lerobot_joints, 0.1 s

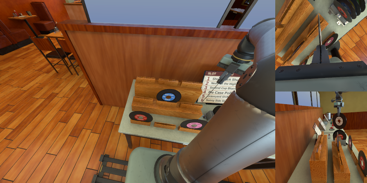R joints 8 8 -23 90 3 83 10, 434 -212 406, 0 0 -100, -66 -75 0, 1. Torso joints 457. Base. Camera 11 162 727, 66 10 -74, 15 -99 0
{"j1.pos": 8.0, "j2.pos": 8.0, "j3.pos": -23.1, "j4.pos": 90.1, "j5.pos": 3.3, "j6.pos": 82.8, "j7.pos": 10.2, "grip.pos": 1, "t1.pos": 457.0, "forward.pos": 0.0, "left.pos": 0.0, "turn_left.pos": 0.0}

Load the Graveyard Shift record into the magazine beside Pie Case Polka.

{"j1.pos": 13.7, "j2.pos": 12.5, "j3.pos": -24.6, "j4.pos": 84.8, "j5.pos": 5.1, "j6.pos": 83.9, "j7.pos": -4.3, "grip.pos": 0, "t1.pos": 457.0, "forward.pos": 0.0, "left.pos": 0.0, "turn_left.pos": 0.0}
